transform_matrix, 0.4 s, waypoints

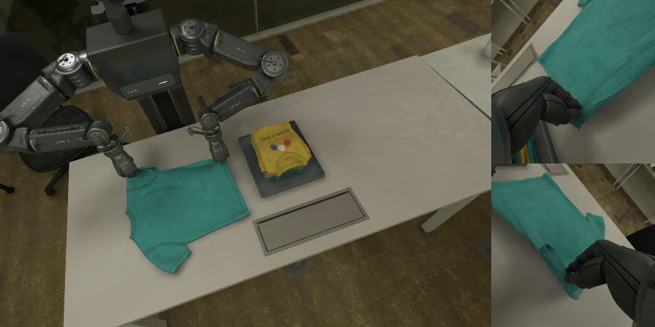R 346 -145 134, -27 0 -96, 94 22 -27, 0, tips 12 34 105, 18 44 106, 2 40 107, -10 38 103, -23 40 92. L 356 156 54, -27 -1 -96, -96 0 27, 0, tips 12 -35 105, 19 -44 106, 3 -42 106, -11 -38 102, -23 -40 92. Base. Camera 1035 147 997, -54 10 -83, 31 94 -10
right matrix: -0.216 0.937 -0.275 0.346 0.974 0.225 0.001 -0.145 0.063 -0.267 -0.962 0.134; gripper: 0.000; thumb: 0.012 0.034 0.105; index: 0.018 0.044 0.106; middle: 0.002 0.040 0.107; ring: -0.010 0.038 0.103; little: -0.023 0.040 0.092
left matrix: 0.004 -0.962 -0.274 0.356 -1.000 -0.002 -0.007 0.156 0.007 0.274 -0.962 0.054; gripper: 0.000; thumb: 0.012 -0.035 0.105; index: 0.019 -0.044 0.106; middle: 0.003 -0.042 0.106; ring: -0.011 -0.038 0.102; little: -0.023 -0.040 0.092
base: 0.000 0.000 0.000

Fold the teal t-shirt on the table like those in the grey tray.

right matrix: -0.215 0.935 -0.283 0.340 0.974 0.224 -0.001 -0.145 0.063 -0.276 -0.959 0.129; thumb: 0.018 0.071 0.083; index: 0.016 0.021 0.094; middle: 0.005 0.028 0.099; ring: -0.010 0.039 0.103
left matrix: 0.004 -0.958 -0.286 0.351 -1.000 -0.001 -0.009 0.156 0.008 0.286 -0.958 0.049; thumb: 0.018 -0.071 0.082; index: 0.015 -0.021 0.094; middle: 0.004 -0.031 0.100; ring: -0.011 -0.039 0.102
